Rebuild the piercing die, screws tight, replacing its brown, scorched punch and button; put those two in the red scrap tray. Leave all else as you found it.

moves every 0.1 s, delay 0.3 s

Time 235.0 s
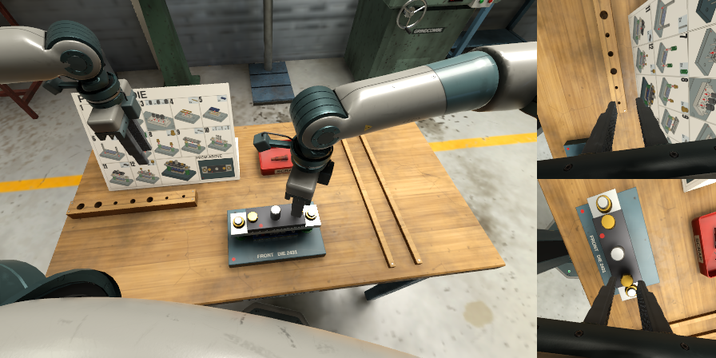C557 R514632317500600500531500595036e598551322 L419624349500600500489500599034e347543304 E512556

R501509499501496501500
R502519499501492501500
R502525499500490500500
R502523499500493500500
R501515498500496500500
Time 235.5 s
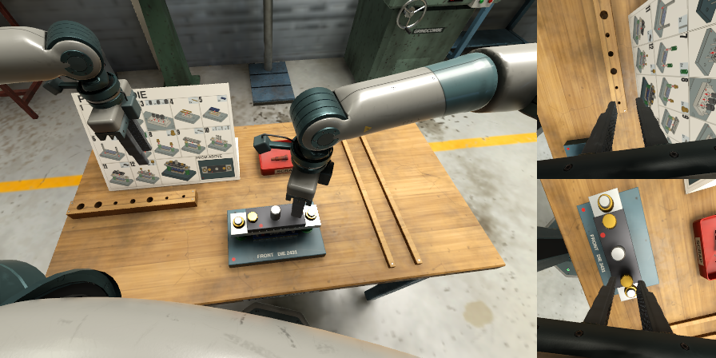C557 R514633317500600500529500596036e598551322 L419624349500600500489500599034e348543304 E512556

hold
R501502498
R501500498500500500464
hold
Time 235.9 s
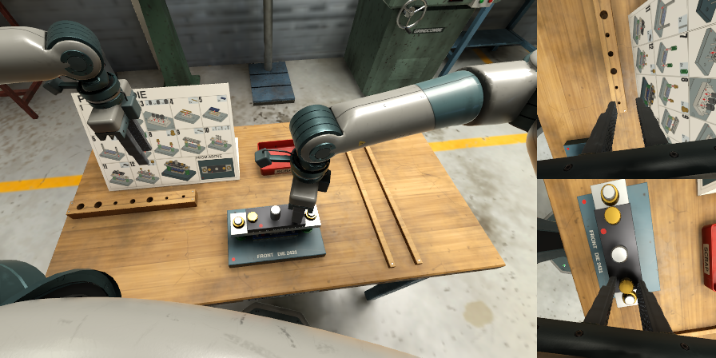C557 R515640317500600500521500598036e598556322 L418624349500600500489500599034e347543303 E512556

hold
hold
R501500499500503500500
R501500499500523500500
R501500499500545500500
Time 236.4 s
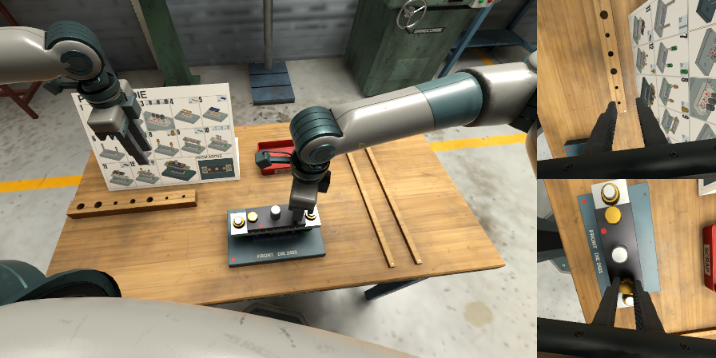C557 R515640317500600500521500598023e598557322 L419624349500600500489500599034e347543303 E512556

R501500499500563500500e500509499
R501500499500571500500
R501500499500573500500
R501500499500574500500
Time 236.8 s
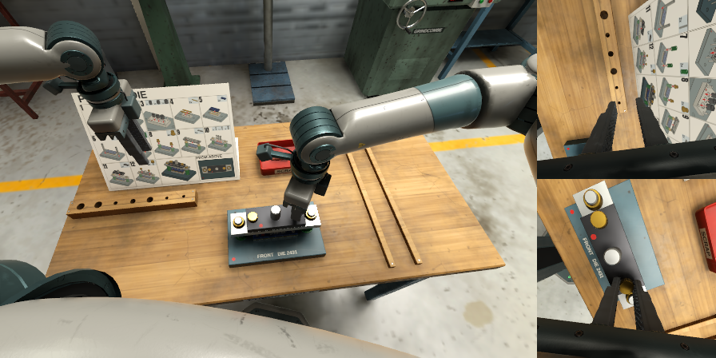C557 R515640317500600500548500588023e598558322 L419624349500600500489500599034e347543304 E512556

R501500499500574500500
R501500499500574500500
R501500499500574500500
R501500499500573500500
